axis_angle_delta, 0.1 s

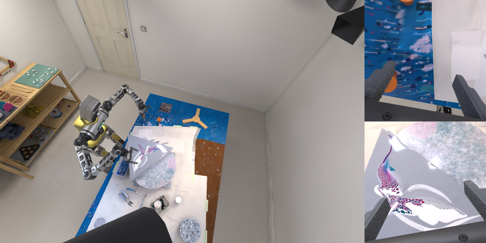R 541 -168 1057, 59 24 -77, 37 -93 0, 110. L 385 359 932, 19 -4 -98, 5 -100 5, 85. Base. Camera 986 -613 2489, -9 55 -83, 96 27 7

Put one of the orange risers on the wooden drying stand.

right position: 0.0 0.0 0.0
left position: -3.1 3.6 -2.3; rotation: 0.06 0.78 0.63 7.2; gripper: 8.2
base: 0.0 0.0 0.0
